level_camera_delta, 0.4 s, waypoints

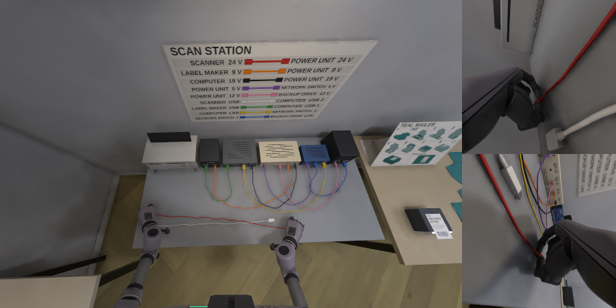R 356 931 -19, 64 77 4, 10 -13 99, 0, tips 13 37 107, 22 57 109, 5 44 70, -11 40 62, -27 37 56. L -476 932 48, -63 77 3, 11 13 -98, 0, tips 14 -37 108, 22 -57 109, 5 -45 63, -12 -43 56, -28 -40 51. Base. Head 0 66. Camera 934, 0 91 41, 100 0 0

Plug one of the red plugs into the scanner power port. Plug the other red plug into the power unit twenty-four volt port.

R500496500500500500501t507523487i498478484m500500496r500500496l500500497 L501497497499500500501t508478486i498523483m500500500r500500500l500500500 B500500500
